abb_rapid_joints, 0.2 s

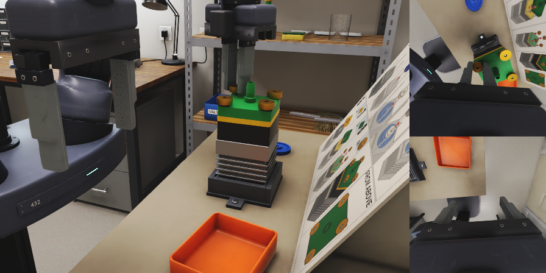R joints -16 18 -4 91 -19 76 12, 452 -193 176, 0 0 -100, 10 -99 0, 96. L joints -36 29 -20 85 -10 74 87, 477 104 165, 0 0 -100, 91 -41 0, 21. Torso joints 452. Camera 691 -430 301, -42 83 -37, 89 45 0
T_ROB_R: MoveAbsJ [-15.9,18.0,-3.8,91.0,-19.0,76.0,11.6], vmax, fine, tool0;
T_ROB_R: g_MoveTo 96.0;
T_ROB_L: MoveAbsJ [-35.7,29.0,-19.5,84.7,-10.3,74.0,87.0], vmax, fine, tool0;
T_ROB_L: g_MoveTo 21.3;
Set_torso [452.2];

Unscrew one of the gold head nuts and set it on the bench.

T_ROB_L: MoveAbsJ [-40.0,29.9,-25.6,84.6,-7.2,73.9,113.1], vmax, fine, tool0;
T_ROB_L: g_MoveTo 0.0;
